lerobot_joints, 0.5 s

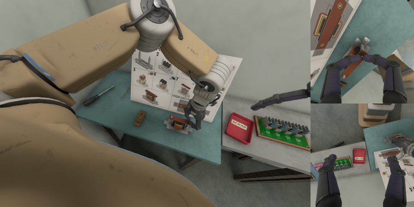R joints 136 15 -118 98 -70 42 79, 381 -170 1227, 0 0 -100, 0 100 0, 126, tips 0 -74 146, 0 74 147. L joints 102 -10 -125 82 -55 16 -122, 377 41 986, 0 0 -100, -58 -82 0, 4, tips 0 10 130, 0 -10 131. Torso joints 638. Base. Head 34 55. Camera 77 39 1497, 48 32 -82, 55 -83 0
{"right_j1.pos": 135.9, "right_j2.pos": 14.9, "right_j3.pos": -117.8, "right_j4.pos": 97.9, "right_j5.pos": -70.1, "right_j6.pos": 41.5, "right_j7.pos": 79.4, "right_grip.pos": 100, "right_thumb_x.pos": 0.0, "right_thumb_y.pos": -74.4, "right_thumb_z.pos": 146.1, "right_index_x.pos": 0.0, "right_index_y.pos": 73.7, "right_index_z.pos": 146.7, "left_j1.pos": 101.6, "left_j2.pos": -9.6, "left_j3.pos": -124.7, "left_j4.pos": 81.6, "left_j5.pos": -54.9, "left_j6.pos": 16.0, "left_j7.pos": -122.3, "left_grip.pos": 3, "left_thumb_x.pos": 0.0, "left_thumb_y.pos": 10.3, "left_thumb_z.pos": 130.1, "left_index_x.pos": 0.0, "left_index_y.pos": -10.1, "left_index_z.pos": 130.9, "t1.pos": 637.6, "forward.pos": 0.0, "left.pos": 0.0, "turn_left.pos": 0.0, "pan.pos": 33.6, "tilt.pos": 54.7}

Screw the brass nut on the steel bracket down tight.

{"right_j1.pos": 135.8, "right_j2.pos": 14.9, "right_j3.pos": -117.8, "right_j4.pos": 98.0, "right_j5.pos": -70.0, "right_j6.pos": 41.3, "right_j7.pos": 79.5, "right_grip.pos": 100, "right_thumb_x.pos": 0.0, "right_thumb_y.pos": -74.4, "right_thumb_z.pos": 146.1, "right_index_x.pos": 0.0, "right_index_y.pos": 73.6, "right_index_z.pos": 146.8, "left_j1.pos": 103.6, "left_j2.pos": -11.2, "left_j3.pos": -128.6, "left_j4.pos": 82.3, "left_j5.pos": -50.4, "left_j6.pos": 18.1, "left_j7.pos": -146.0, "left_grip.pos": 11, "left_thumb_x.pos": 0.0, "left_thumb_y.pos": 15.5, "left_thumb_z.pos": 130.1, "left_index_x.pos": 0.0, "left_index_y.pos": -15.1, "left_index_z.pos": 130.9, "t1.pos": 638.6, "forward.pos": 0.0, "left.pos": 0.0, "turn_left.pos": 0.0, "pan.pos": 33.5, "tilt.pos": 54.7}
